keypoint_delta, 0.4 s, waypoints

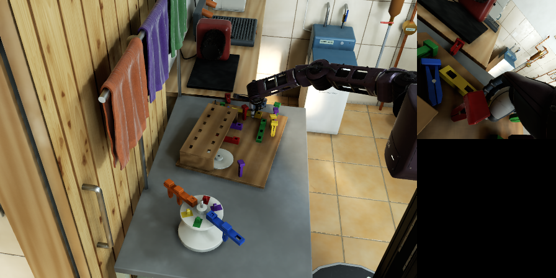R 214 1068 1436, 0 100 0, 30 0 95, 20, tips 13 20 105, 20 53 106, 5 53 105, -8 34 56, -18 32 50. Base. Camera 1093, 1 65 76, 100 -2 0

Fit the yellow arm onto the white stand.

R499481500506501518495501482t503532488i498488495m499485494r500500497l501500498 B500500500
